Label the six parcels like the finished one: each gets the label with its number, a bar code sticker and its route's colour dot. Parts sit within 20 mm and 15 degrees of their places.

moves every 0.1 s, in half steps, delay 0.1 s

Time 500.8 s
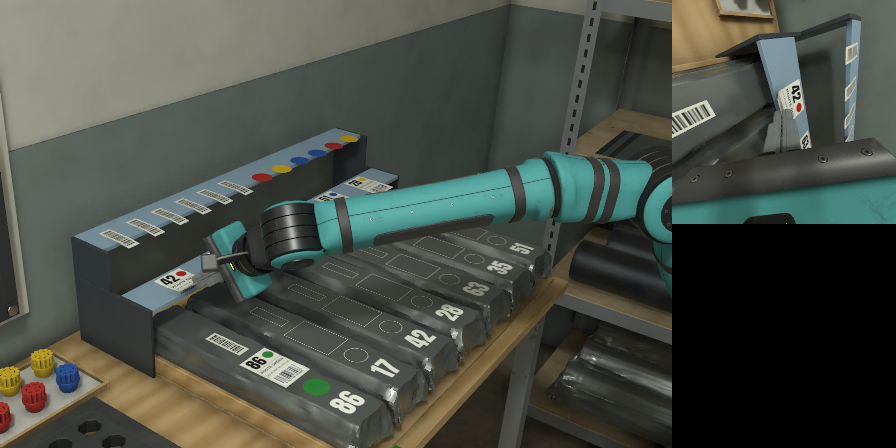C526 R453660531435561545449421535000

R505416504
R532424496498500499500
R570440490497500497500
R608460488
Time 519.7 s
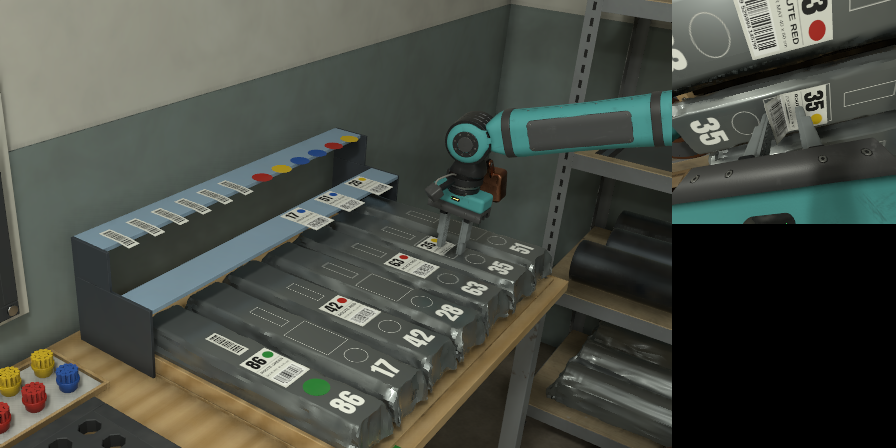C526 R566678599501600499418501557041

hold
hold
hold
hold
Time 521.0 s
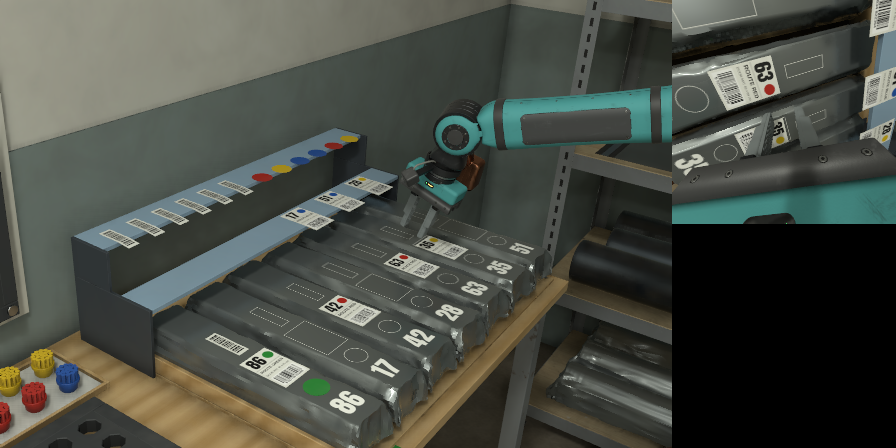C526 R537665595467591524425459552030

R342486495533498547500
R342496505532498549500
R348504513530498548500
R372510521528500543500
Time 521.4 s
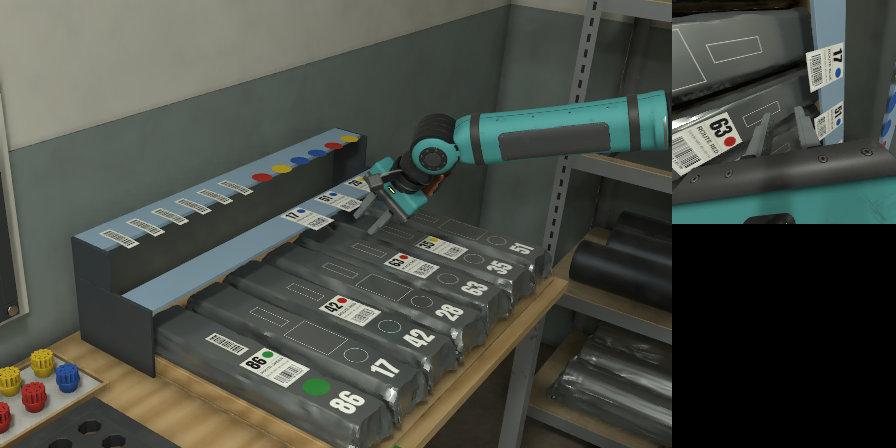C526 R517664595449578536436438545030

R402510524524500537500
R439508518
R468502509508498515500
hold
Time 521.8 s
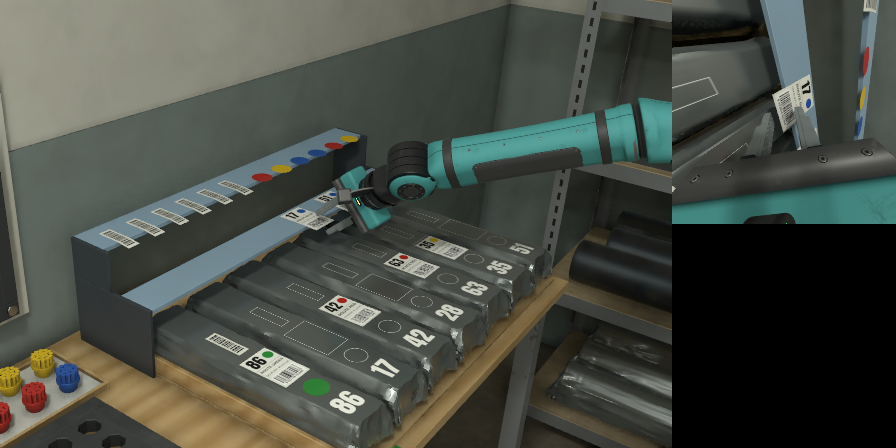C526 R502665598437564545448423537030

hold
hold
hold
R503488500
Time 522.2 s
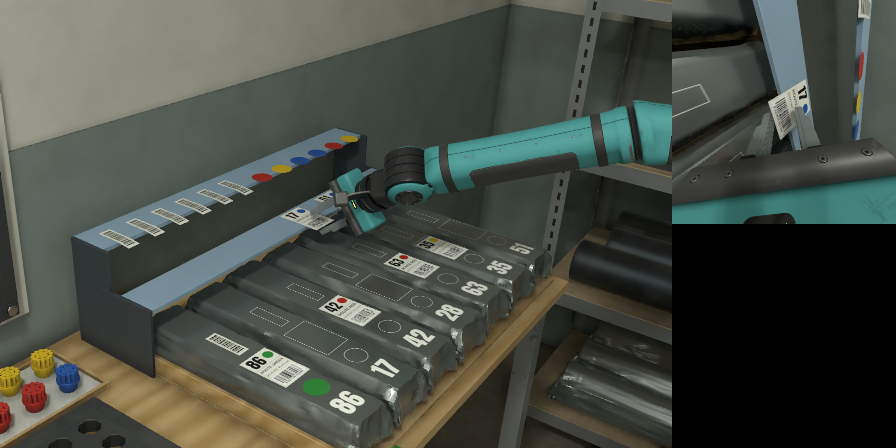C526 R500666598435562545449421536030

R504480501502500501470
R504478501
R503484500
R500492500500500500500
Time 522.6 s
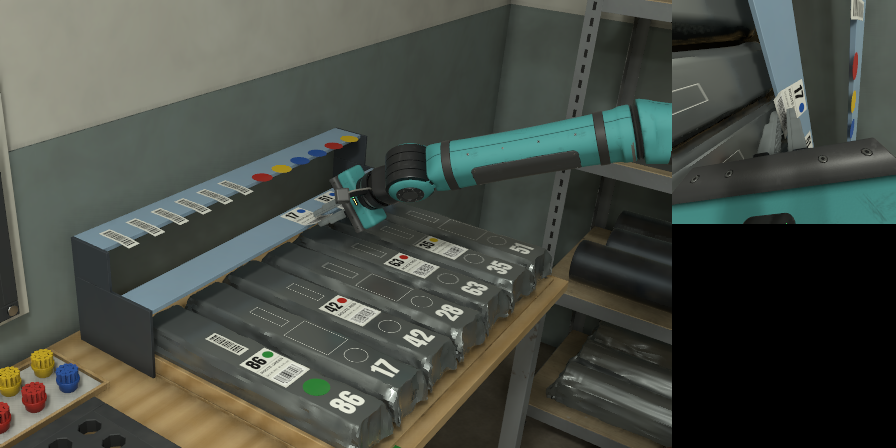C526 R501663598435561545450421535000

R501492498
R500472500
R499448502
R497426503
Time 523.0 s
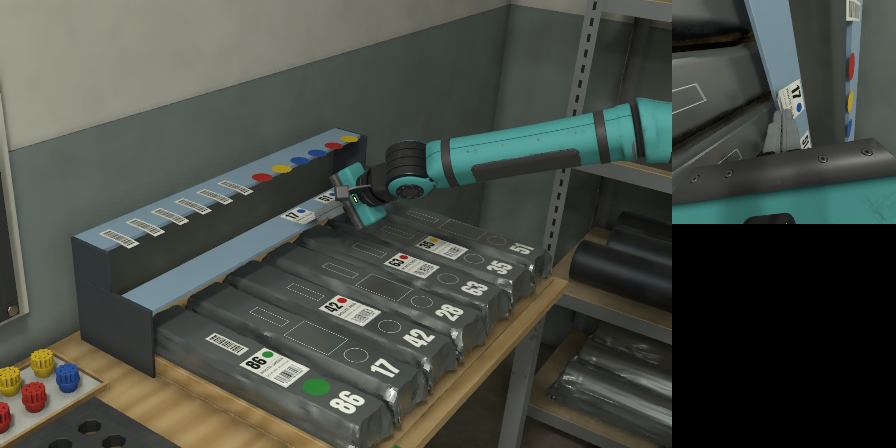C526 R500661598435562545450421535000

R500416497
R514424469498500499500
R528442431
R534460391498500496500
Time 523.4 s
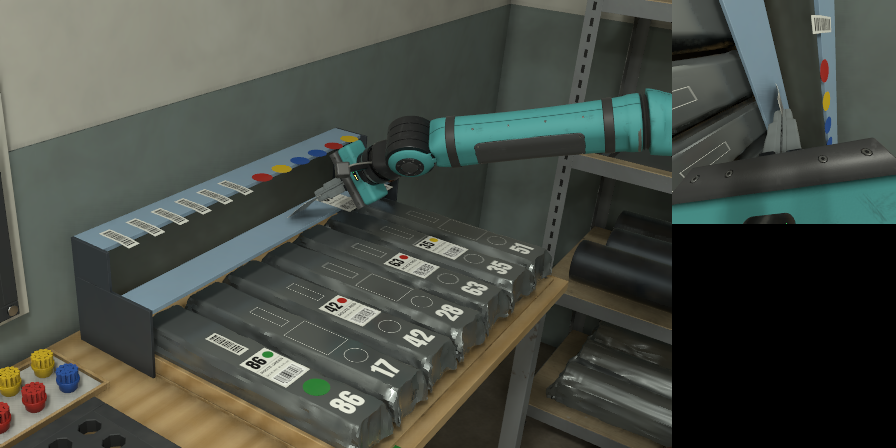C526 R501650595436562545449422536000

R530476365
R521492351497500495500
R514500345
R508508342495500496500
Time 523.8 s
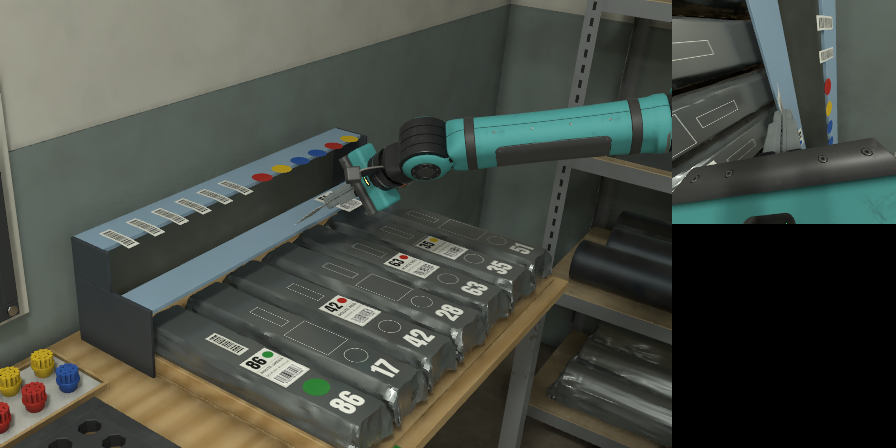C526 R505647574437564544448423536000

R502512343495500496500
R499516343
R498520344497500495500
R498526344497498495500
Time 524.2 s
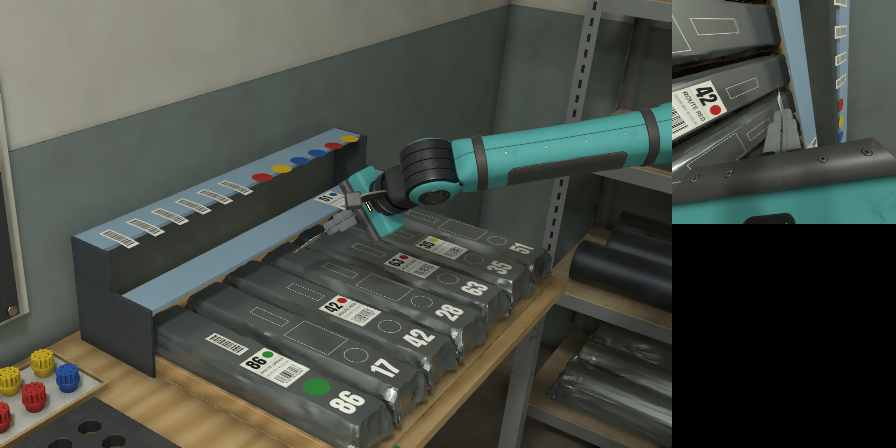C526 R505650550438566543446425538000

R495532344497498495500
R494540349495498496500
R493548356495500496500
R494552386
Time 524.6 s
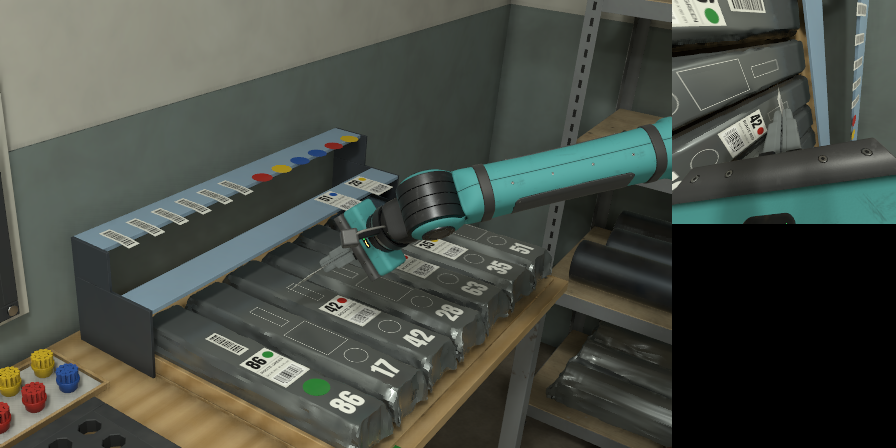C526 R504657525440568542444427539000

R496552419497500497500
R498538456
R501520480
hold
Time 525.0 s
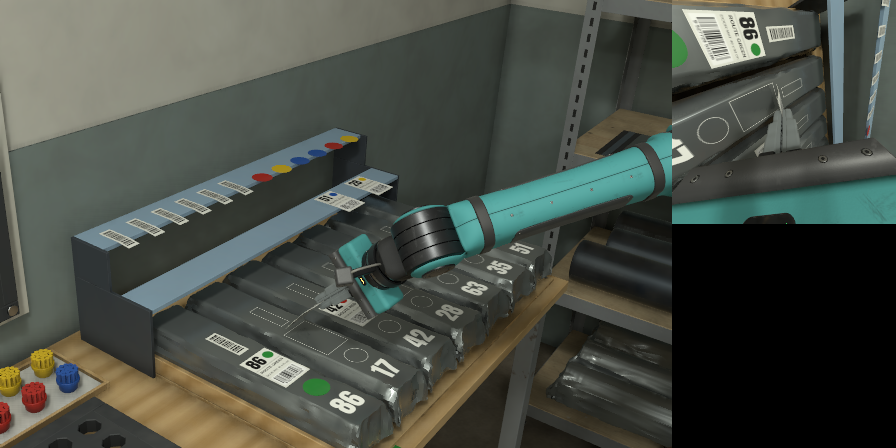C526 R503662517441569542444428540000

hold
hold
hold
hold
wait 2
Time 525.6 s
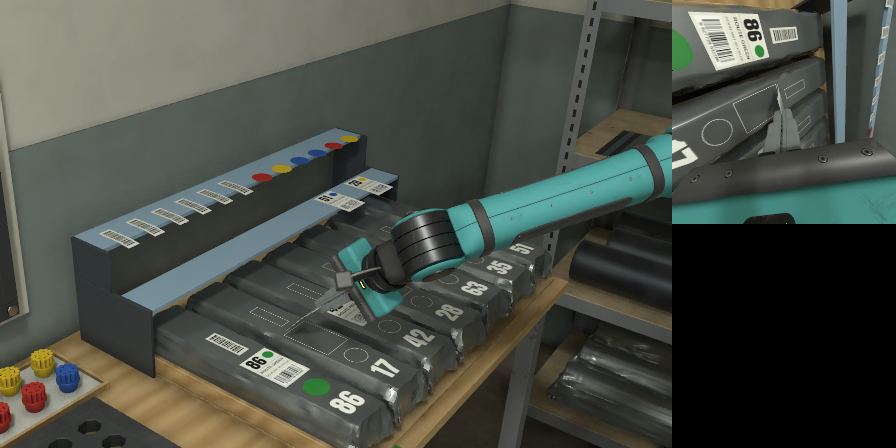C526 R503663517441569541443428540000

R503498503
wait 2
R513514498492500488500
R521530492484500478500
R525550487478500470500
R522558487477500469500
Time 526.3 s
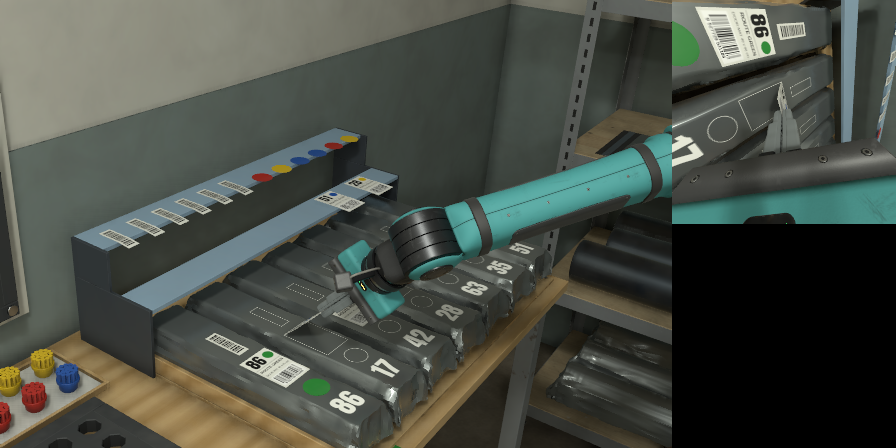C526 R505667516447576537438435544000

R516552490478500470500
R510538495480500472500
R504520498478498470500
R500508503476498466514
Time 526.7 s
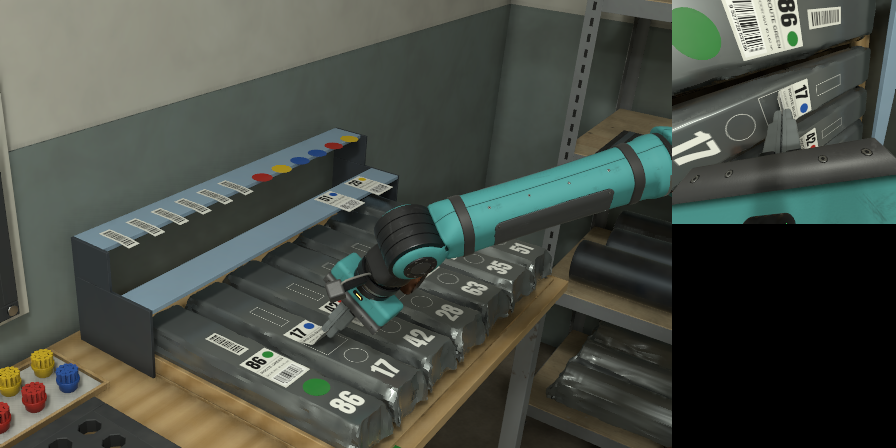C526 R507674515459587528429450550000

R500504503475500462500
R502504501472500459519
R503508500470500458500
R503510500469498457508
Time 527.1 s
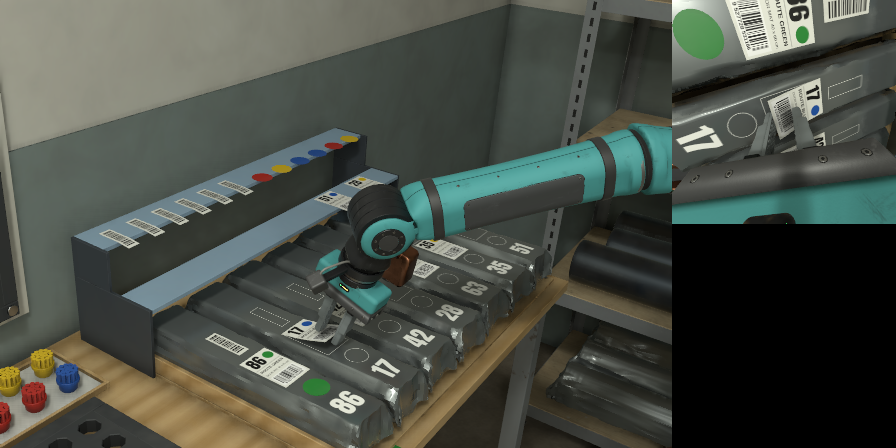C526 R507675515481597514421476556031

R505514497469498457500
R510516495470500458500
R510514495477500469500
R507508498486500483514
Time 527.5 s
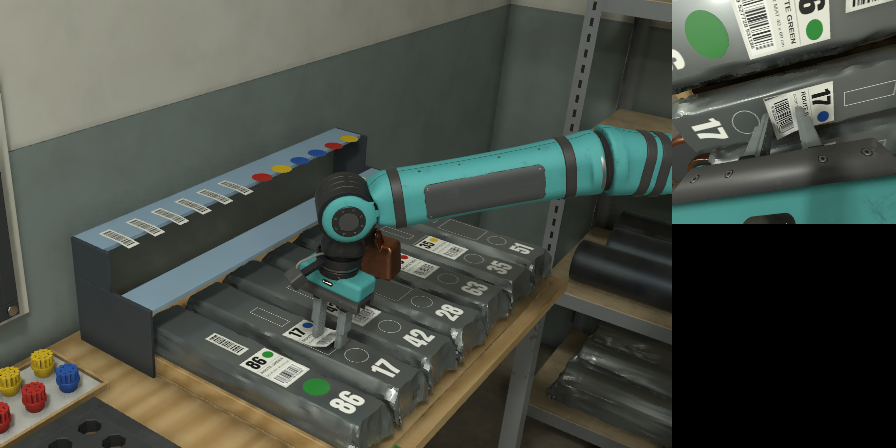C526 R507678514499600501418499557032

R506504500494500492500
hold
hold
hold
R508484518505500507500
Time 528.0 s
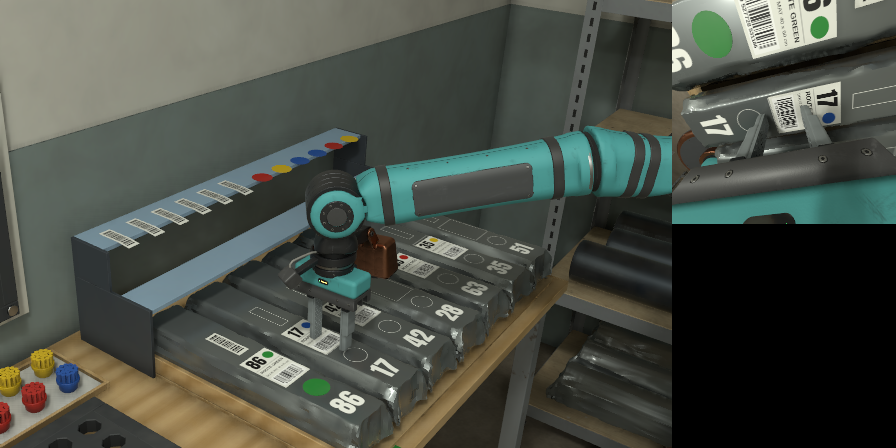C526 R508678514502600498418503557046

R517464539511500515500
R528446575516500522500
R538436602519500527484
R543444625519500527500
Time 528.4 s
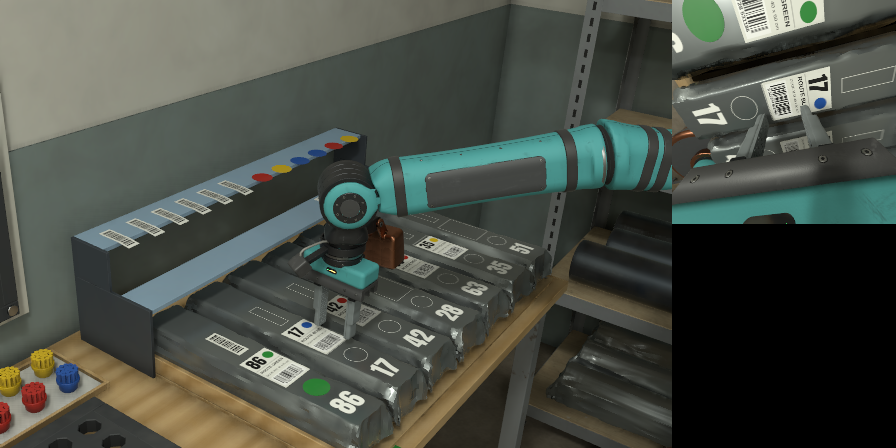C526 R510672522494600504418492557043

R543452636520500528500
R544460642520500528500
R544466644520500528500
R543472646520500528500
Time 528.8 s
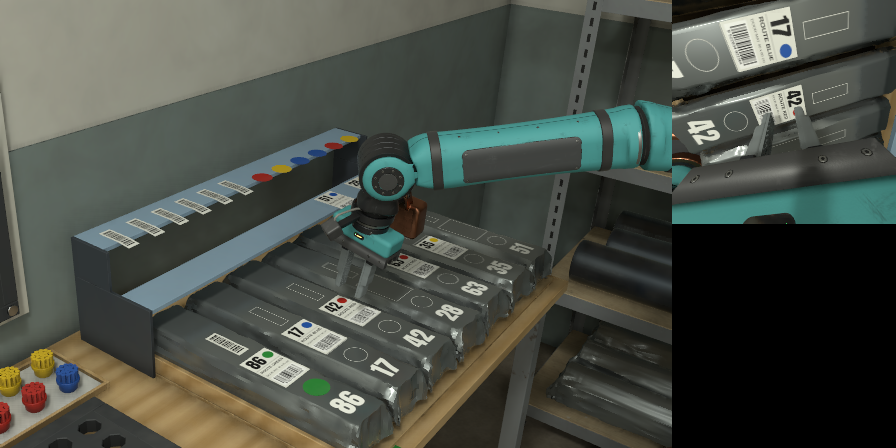C526 R517666543479597514420475555030

R538476648520502528500
R537480649520502528500
R533482651520502528500
R530486651522500530500
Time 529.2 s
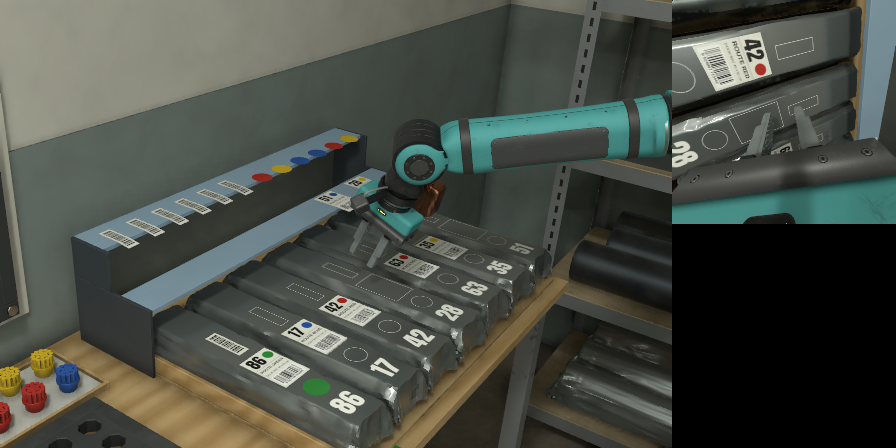C526 R522663565466591523425459552030

R526488653522500530500
R520492653522500530500
R515494654520500528500
R505500653520500528500
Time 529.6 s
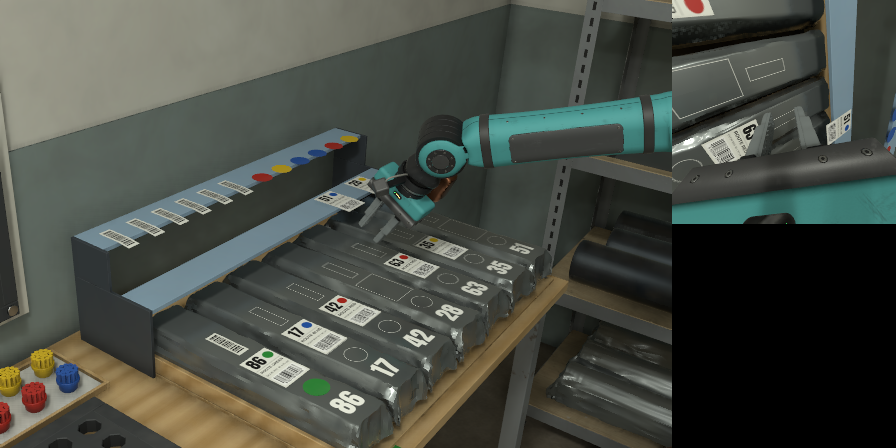C526 R525662588453582532433443547030

R495502652520502528500
R479510649520502528500
R464514641520502528500
R455518615519500524500
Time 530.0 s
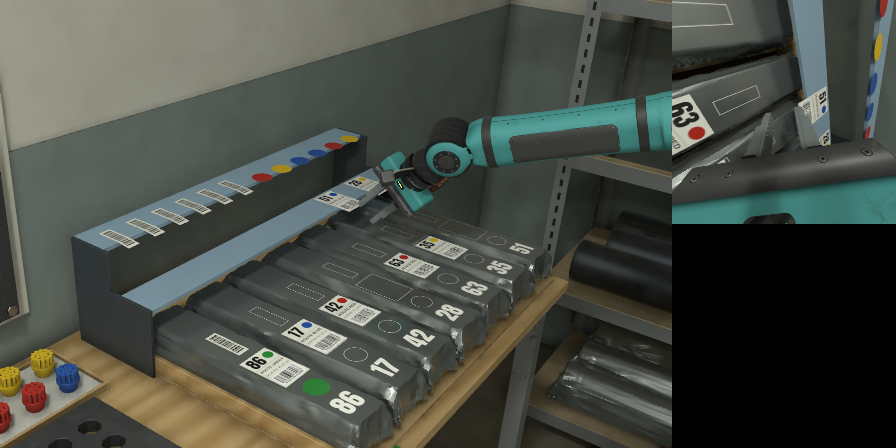C526 R523663610442571540442430541030

R453518584516500522500
R466510548511500515500
R480506523
hold
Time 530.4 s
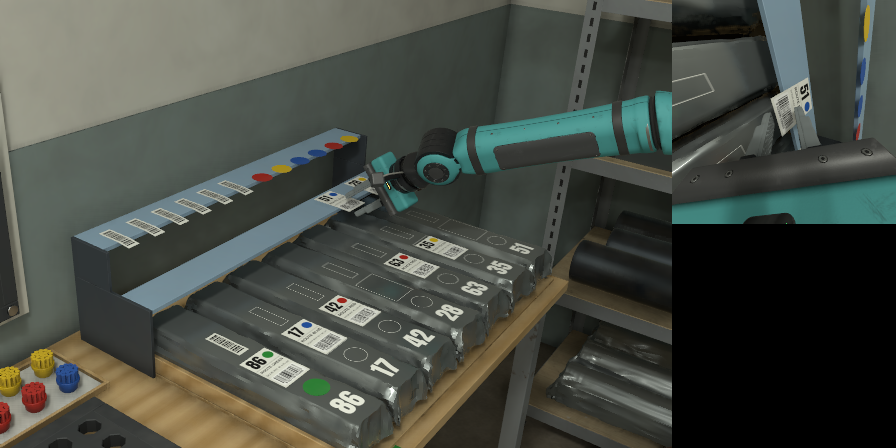C526 R517666621436563544449422536030

hold
R500498500502500501500
hold
hold
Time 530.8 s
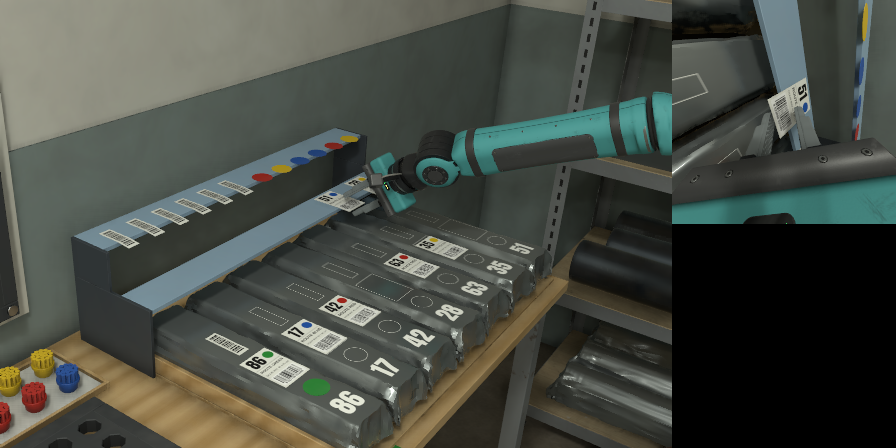C526 R517666621435562545449421535030

hold
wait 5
R501486496
R501478496500500500470
R501476496
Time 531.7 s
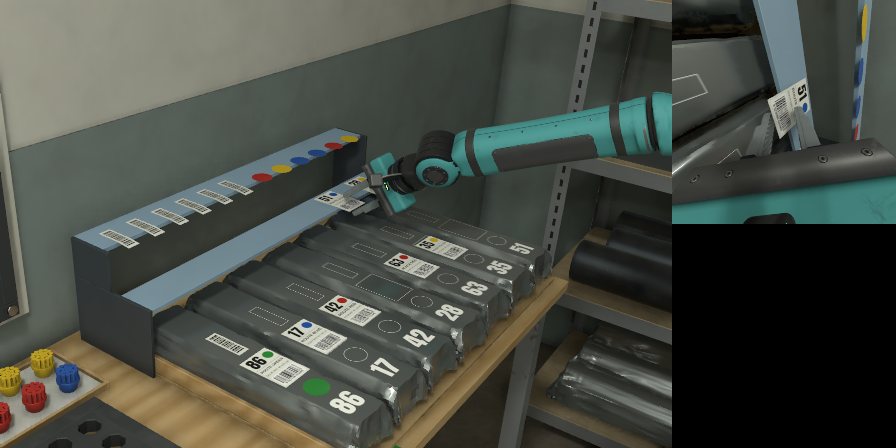C526 R517665621436562545449422535023

hold
hold
R501494498
R500474500
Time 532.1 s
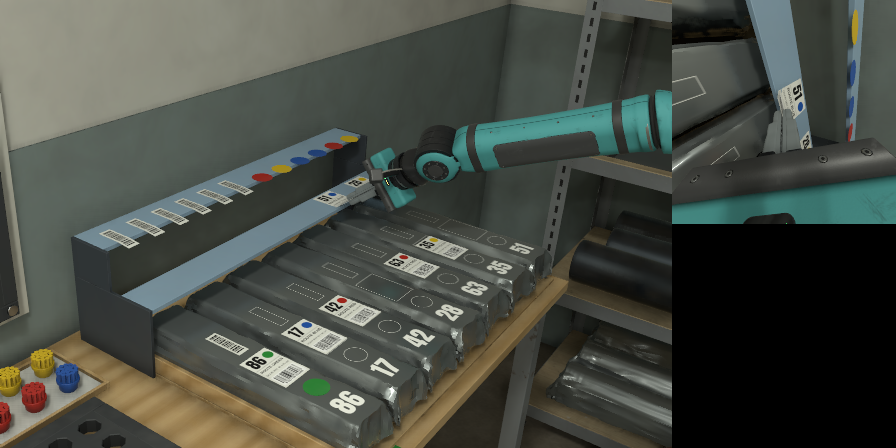C526 R516663621435562545449421535000

R499450502
R497424503
R503414500
R531422492
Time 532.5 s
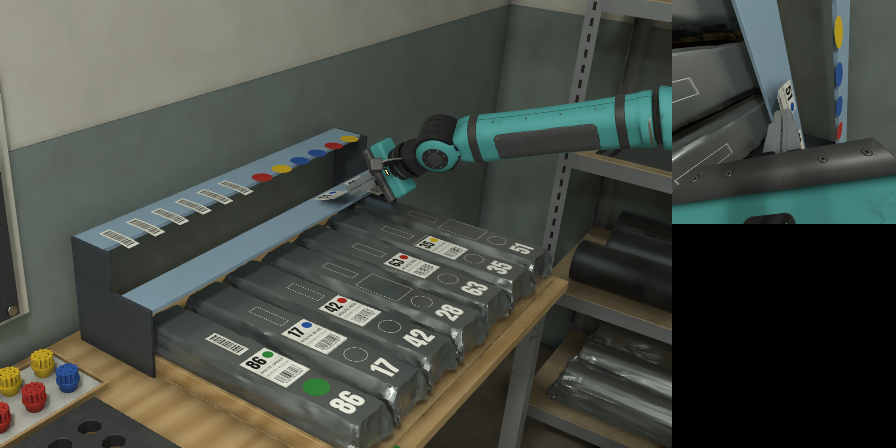C526 R516655621435562545449421535000

R565442483498500499500
R601462482497500497500
R624478483497500495500
R634494492497500495500
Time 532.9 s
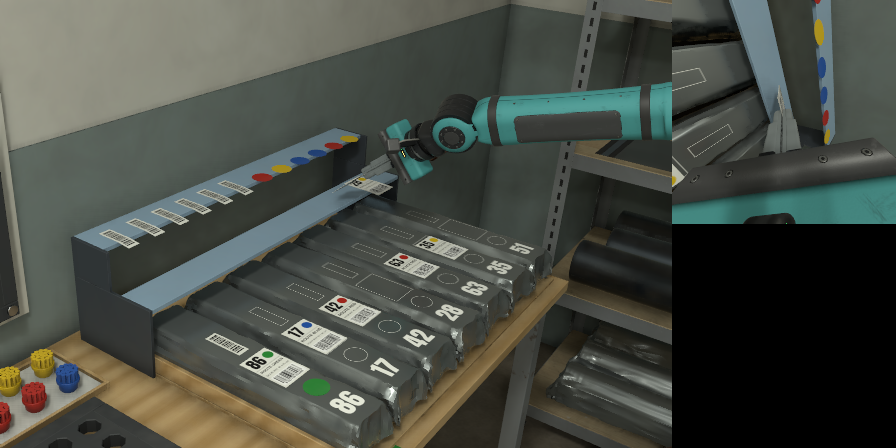C526 R530647619436563544448423536000

R640504498497500495500
R641512503497500495500
R642518507497502495500
R638526509497502495500
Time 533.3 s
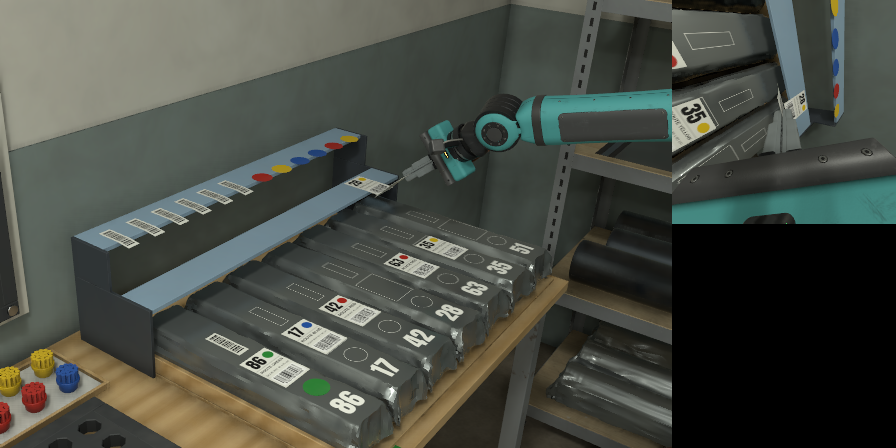C526 R549649619438565543446424537000

R635534512497502495500
R631546514495500493500
R623556514
R597560510497500495500
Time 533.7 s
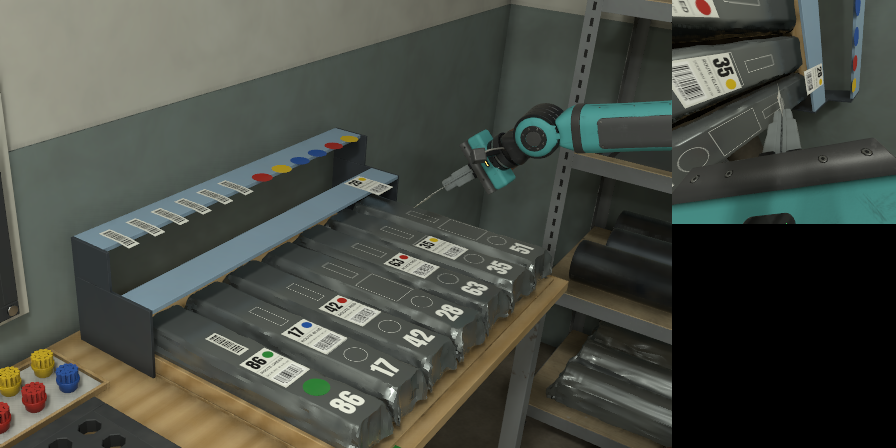C526 R568655621439568542445426539000

R568556507
R537540503498500496500
hold
hold
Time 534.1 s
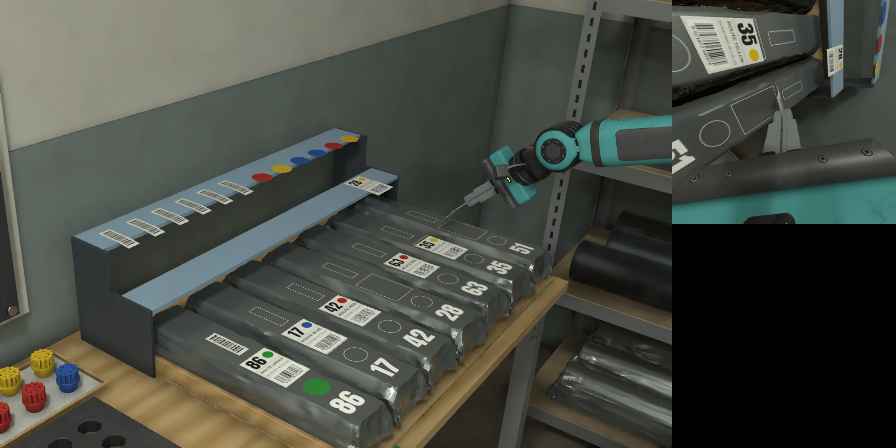C526 R577663622441569541443428540000

hold
R503498500
hold
R504500498498500499500
R511514494494500489500
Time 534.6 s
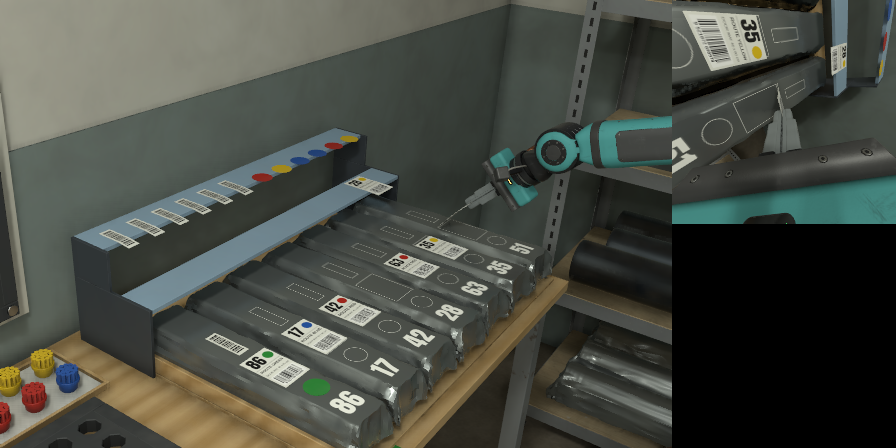C526 R577663623441570541443428540000

R520530489484500478500
R523548486480500472500
R523558486478500467500
R516554490479500469500
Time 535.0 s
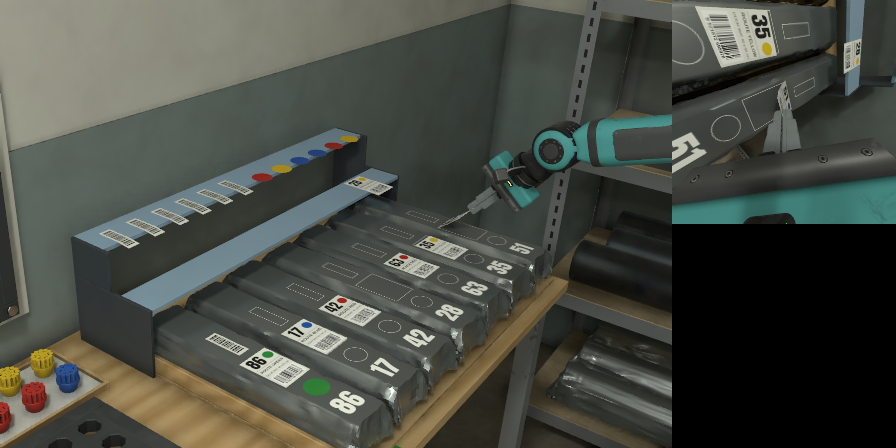C526 R579668621448578536436437544000

R509540492480500472500
R503522497480500472500
R500508500478500467514
R499504502475500462500
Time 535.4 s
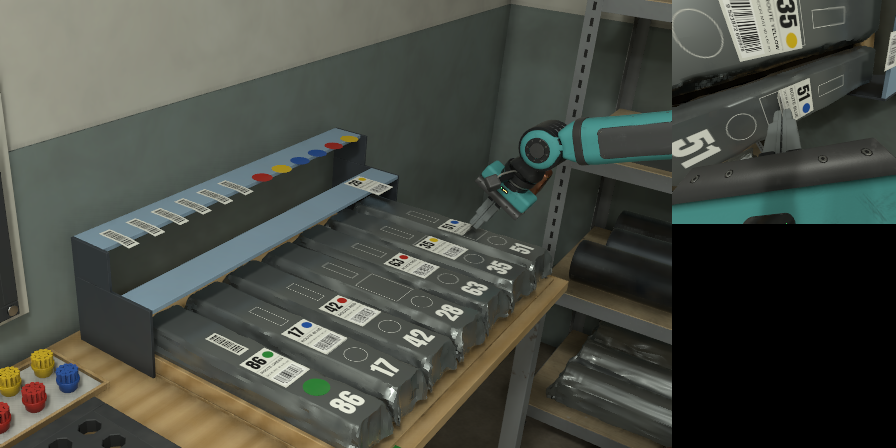C526 R581674620461588527428453550002

R500506500472500459512
R500510500470500458500
R501512498469500457508
R504514495469500457500
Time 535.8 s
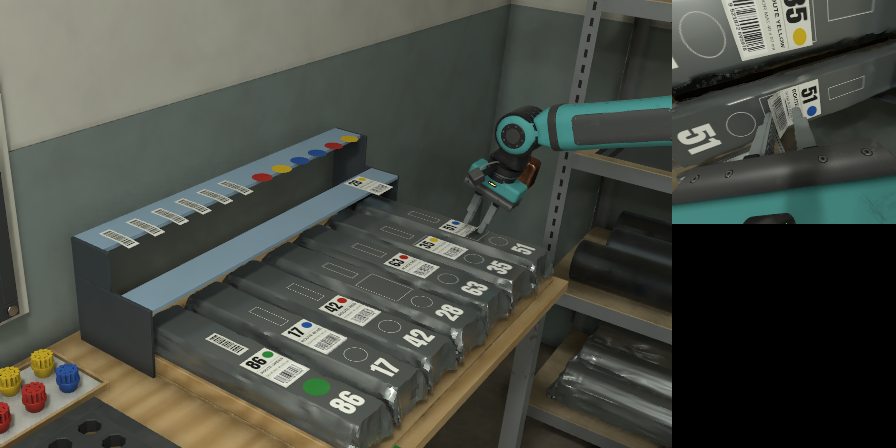C526 R580675620481597513420476556032

R508518494470500458500
R508516494478500467500
R507510495487500481514
hold
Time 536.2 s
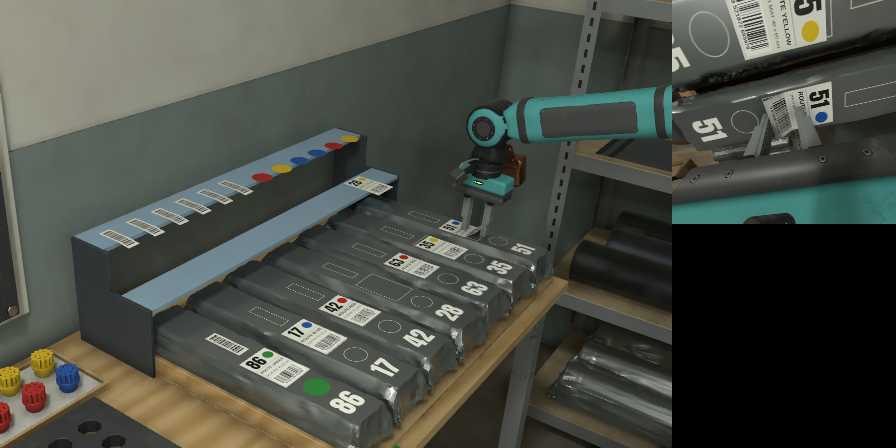C526 R581678620502600499418502557046

hold
hold
hold
R493482502508500512500
R481460507517500526500
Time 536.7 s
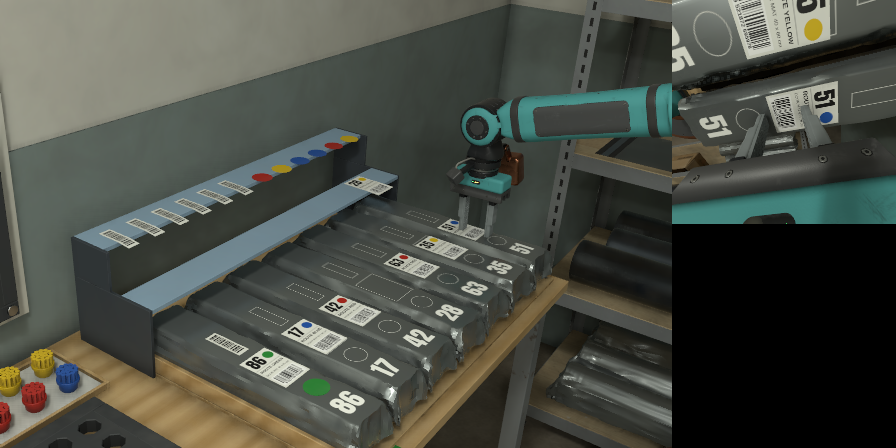C526 R581678620502600498418503557046

R456440517525500538500
R431428527530500542484
R409436537531500543500
R392448544533500545500
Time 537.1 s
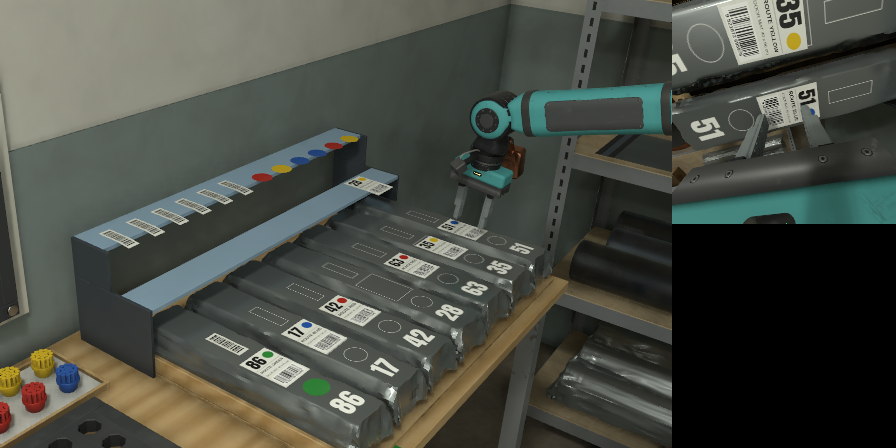C526 R575670623485598510419482556032

R386462549531500546500
R383472552531500546500
R383480555531500546500
R382486556533500547500
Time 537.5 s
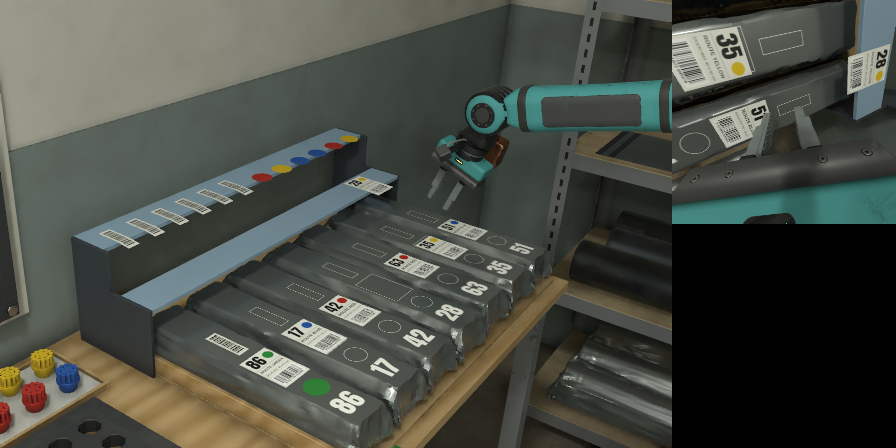C526 R555664631461588527428453550030

R383494558533500547500
R386502557533500547500
R403508551530500542500
R426510539524500537500
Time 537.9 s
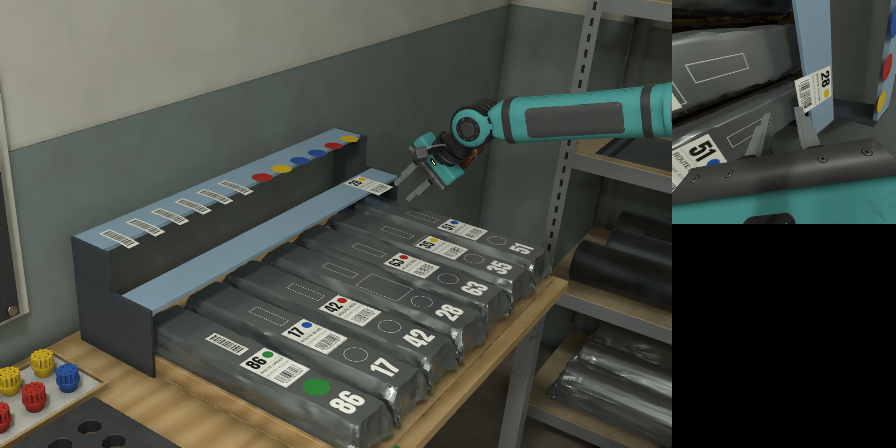C526 R538664640443571540441430541030

R455506524516500524500
R478502513
R492498506505500507500
R499498502
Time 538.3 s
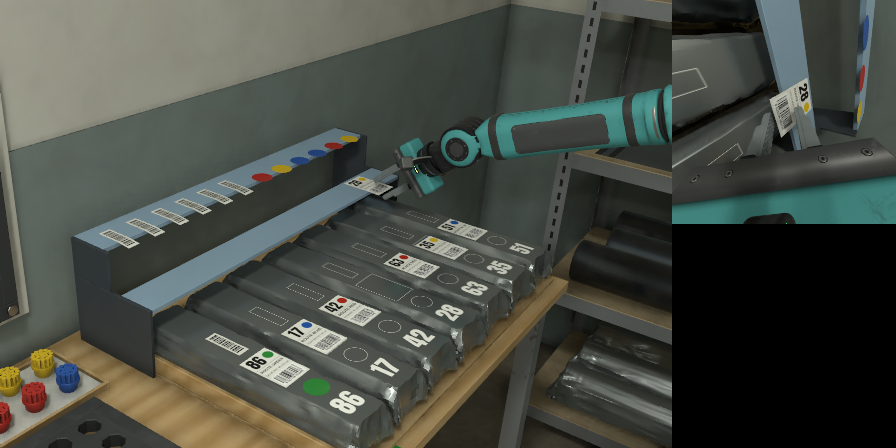C526 R532666643436562545449422536030

hold
hold
R501488498
R501480498500500500470
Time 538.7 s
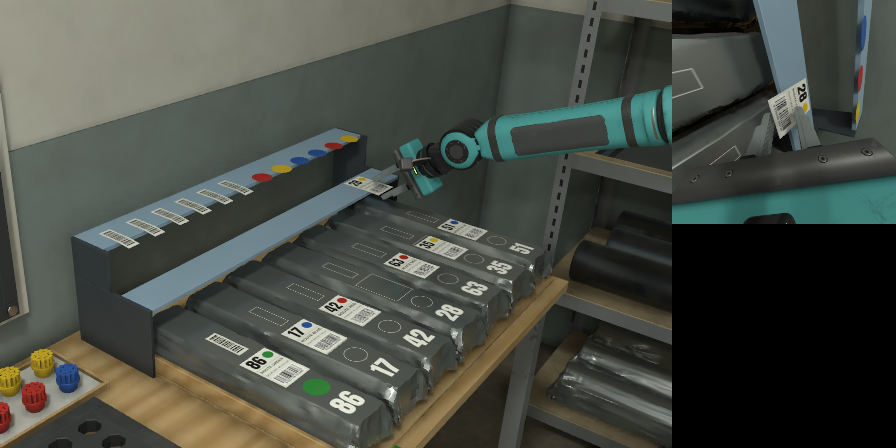C526 R532665644435562545449421535030

R501478498
hold
hold
R501490498
